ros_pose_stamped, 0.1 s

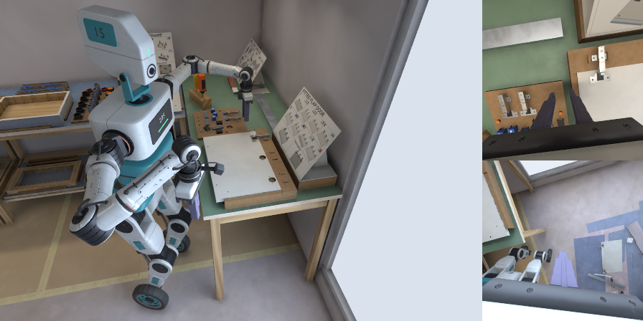R 379 -340 279, 0 0 -100, 0 -100 0, 0. L 382 540 106, 0 0 -100, 40 -92 0, 37. Base. Camera 636 -933 1028, -14 76 -64, 98 19 1
right_pose: {position: {x: 0.3787, y: -0.3396, z: 0.2792}, orientation: {x: 1.000, y: 0.000, z: 0.001, w: 0.001}}
right_gripper: {position: 0.0000}
left_pose: {position: {x: 0.3818, y: 0.5399, z: 0.1063}, orientation: {x: 0.979, y: 0.203, z: 0.000, w: 0.000}}
left_gripper: {position: 0.0370}
base: {forward: 0.0000, left: 0.0000, turn_left: 0.000}

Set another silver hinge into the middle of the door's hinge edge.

right_pose: {position: {x: 0.3787, y: -0.3397, z: 0.2792}, orientation: {x: 1.000, y: 0.000, z: 0.001, w: 0.001}}
left_pose: {position: {x: 0.3456, y: 0.5780, z: 0.1064}, orientation: {x: 0.979, y: 0.203, z: -0.001, w: 0.000}}
base: {forward: -0.0001, left: 0.0000, turn_left: 0.000}
